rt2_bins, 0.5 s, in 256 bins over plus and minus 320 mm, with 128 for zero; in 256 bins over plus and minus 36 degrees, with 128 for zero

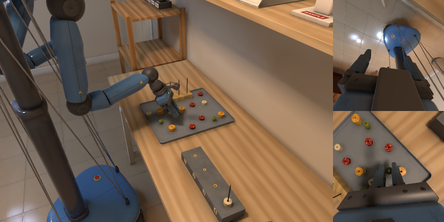R 426 -319 85, 34 -37 -87, -74 -67 -1, 21. L 180 222 132, 0 0 -100, 0 -100 0, 94. Base. Camera -167 -1077 816, 46 65 -60, 80 -60 -4

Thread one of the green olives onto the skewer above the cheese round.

0 108 79 150 128 128 60 204 128 128 128 128 128 128 0 128 128 128
